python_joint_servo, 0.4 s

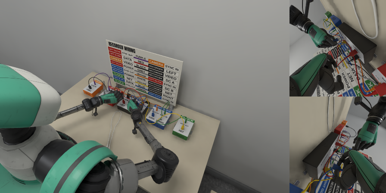R joints 54 30 -84 82 -35 -16 21, 606 3 95, 94 1 -35, -1 100 0, 5, tips 18 32 107, 18 60 109, 7 45 62, -10 43 56, -22 41 51. L joints 12 33 -30 96 13 -1 -68, 594 153 143, 99 15 -7, -15 99 1, 15, tips 17 -26 106, 17 -68 107, 7 -44 74, -10 -40 66, -21 -39 60. Torso joints 318. Base. Camera -26 -421 917, 61 36 -70, 50 -87 -1
right.servo_j([0.946, 0.528, -1.470, 1.439, -0.619, -0.271, 0.359])
right.gripper.move(0.005)
right.move_thumb(0.018, 0.032, 0.107)
right.move_index(0.018, 0.060, 0.109)
right.move_middle(0.007, 0.045, 0.062)
right.move_ring(-0.010, 0.043, 0.056)
right.move_little(-0.022, 0.041, 0.051)
left.servo_j([0.218, 0.574, -0.529, 1.668, 0.232, -0.010, -1.194])
left.gripper.move(0.015)
left.move_thumb(0.017, -0.026, 0.106)
left.move_index(0.017, -0.068, 0.107)
left.move_middle(0.007, -0.044, 0.074)
left.move_ring(-0.010, -0.040, 0.066)
left.move_little(-0.021, -0.039, 0.060)
torso.move(0.318)
base.move(0.000, 0.000, 0.000)

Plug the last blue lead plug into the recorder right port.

right.servo_j([0.878, 0.496, -1.416, 1.376, -0.756, -0.235, 0.431])
right.gripper.move(0.000)
right.move_thumb(0.018, 0.036, 0.105)
right.move_index(0.019, 0.053, 0.105)
right.move_middle(0.006, 0.045, 0.062)
right.move_ring(-0.010, 0.043, 0.055)
right.move_little(-0.021, 0.041, 0.052)
left.servo_j([0.218, 0.573, -0.530, 1.666, 0.231, -0.010, -1.195])
left.move_middle(0.007, -0.044, 0.075)
